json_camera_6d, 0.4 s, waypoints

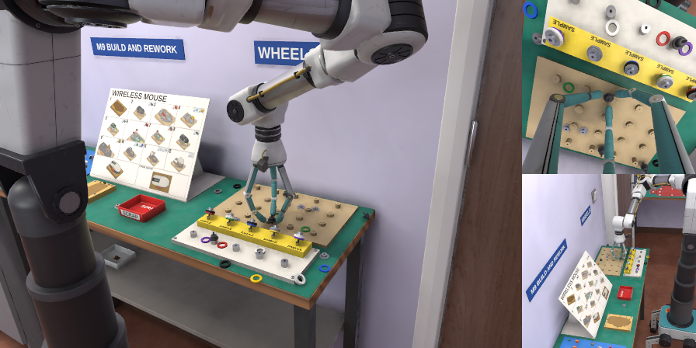R 26 104 1040, 5 91 41, -76 -23 61, 29, tips 0 -21 200, 18 10 200, -18 10 200. Camera 545, -5 -91 -40
{"arm": {"position": [0.026, 0.104, 1.040], "rotation": [-0.649, 0.336, -0.683, -0.760, -0.231, 0.608], "gripper": 0.029, "thumb": [0.000, -0.021, 0.200], "index": [0.018, 0.010, 0.200], "middle": [-0.018, 0.010, 0.200]}}

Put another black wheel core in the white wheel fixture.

{"arm": {"position": [0.026, 0.105, 1.041], "rotation": [-0.649, 0.337, -0.682, -0.759, -0.231, 0.608], "gripper": 0.019, "thumb": [0.000, -0.015, 0.200], "index": [0.013, 0.007, 0.200], "middle": [-0.014, 0.008, 0.200]}}
